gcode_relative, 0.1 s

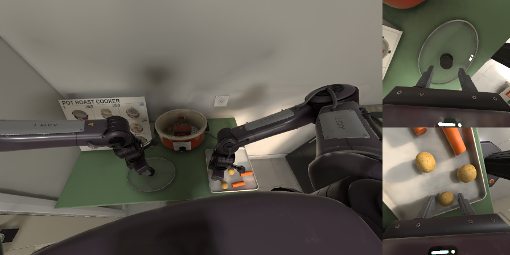R 292 -178 28, 0 0 -100, -90 44 0, 52. L 366 151 105, 0 0 -100, -93 -36 0, 56. Base. Head -12 54. Camera 127 -15 695, 57 -12 -81, -21 -98 0

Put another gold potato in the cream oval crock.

T1 G91 G1 X0.0 Y0.0 Z0.0 A0.0 B0.0 C0.0 S29.0
